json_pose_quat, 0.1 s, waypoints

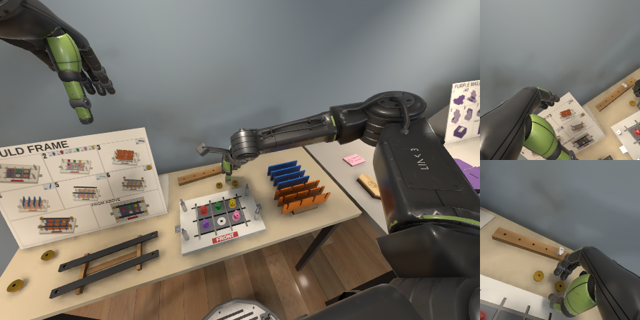R 505 -98 97, -4 16 -99, 99 -13 -6, 31, tips 15 24 125, 23 70 125, 6 70 126, -10 40 66, -22 39 60. L 443 127 424, 0 0 -100, -100 0 0, 96, tips 15 12 123, 21 -106 124, 4 -106 125, -13 -107 122, -28 -104 102. Base. Camera 102 -24 544, 70 -22 -68, -29 -96 0
{"right": {"position": [0.505, -0.098, 0.097], "rotation": [0.074, -0.751, -0.655, -0.039], "gripper": 0.031, "thumb": [0.015, 0.024, 0.125], "index": [0.023, 0.070, 0.125], "middle": [0.006, 0.070, 0.126], "ring": [-0.010, 0.040, 0.066], "little": [-0.022, 0.039, 0.060]}, "left": {"position": [0.443, 0.127, 0.424], "rotation": [0.001, 0.707, -0.707, -0.001], "gripper": 0.096, "thumb": [0.015, 0.012, 0.123], "index": [0.021, -0.106, 0.124], "middle": [0.004, -0.106, 0.125], "ring": [-0.013, -0.107, 0.122], "little": [-0.028, -0.104, 0.102]}, "base": [0.000, 0.000, 0.000]}

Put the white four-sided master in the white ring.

{"right": {"position": [0.516, -0.099, 0.097], "rotation": [0.057, -0.699, -0.711, -0.050], "little": [-0.021, 0.039, 0.058]}, "left": {"position": [0.443, 0.128, 0.424]}}
